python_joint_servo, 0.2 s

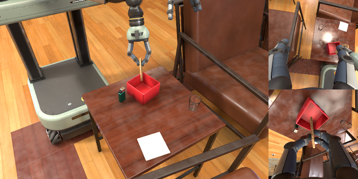R joints -49 80 175 -22 -70 -1, 528 251 672, 38 -9 -92, 53 84 14, 1, tips 0 -10 145, 12 8 147, -12 9 146. L joints 40 96 21 20 -70 53, 518 458 838, 54 3 -84, 8 -100 2, 126, tips 0 75 145, 12 -74 147, -12 -74 147. Torso joints 488. Camera 1130 -115 1188, -63 35 -69, 49 87 0
right.servo_j([-0.857, 1.400, 0.175, -0.381, -1.229, -0.024])
right.gripper.move(0.001)
right.move_thumb(0.000, -0.010, 0.145)
right.move_index(0.012, 0.008, 0.147)
right.move_middle(-0.012, 0.009, 0.146)
left.servo_j([0.692, 1.678, 0.021, 0.344, -1.225, 0.926])
left.gripper.move(0.126)
left.move_thumb(0.000, 0.075, 0.145)
left.move_index(0.012, -0.074, 0.147)
left.move_middle(-0.012, -0.074, 0.147)
torso.move(0.488)

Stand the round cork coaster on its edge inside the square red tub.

right.servo_j([-0.854, 1.363, 0.179, -0.381, -1.192, -0.017])
right.gripper.move(0.000)
right.move_thumb(0.000, 0.000, 0.140)
right.move_index(0.012, -0.001, 0.143)
right.move_middle(-0.012, 0.002, 0.144)
